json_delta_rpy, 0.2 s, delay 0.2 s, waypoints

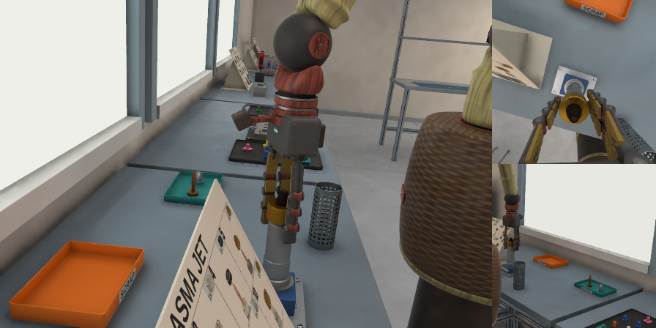R 429 387 158, 0 0 -100, 50 -86 0, 58. Camera 349 1022 460, 21 -92 -31, -97 -25 8

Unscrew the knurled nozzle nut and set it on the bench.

{"arm": {"position": {"x": -0.1, "y": 0.0, "z": 4.8}, "rotation": {"roll": 0.3, "pitch": 0.0, "yaw": -49.6}}}
